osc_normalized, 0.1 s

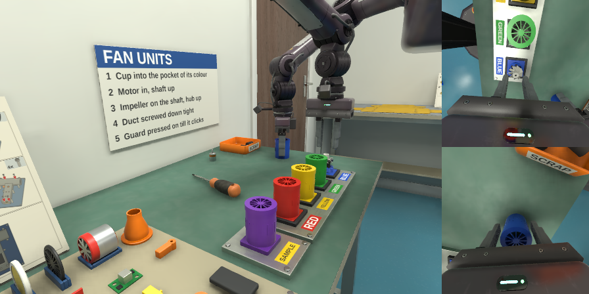R 464 -213 28, 0 0 -100, 37 -93 0, 66. L 284 -93 99, 0 0 -100, 100 0 0, 30. Base. Camera 115 636 281, 57 -78 -25, -81 -58 -4

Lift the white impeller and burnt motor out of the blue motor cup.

[-0.002, 0.000, 0.032, 0.002, 0.002, -0.070, -0.20, 0.004, 0.002, -0.023, 0.000, 0.000, 0.000, 0.46, 0.000, 0.000, 0.000]
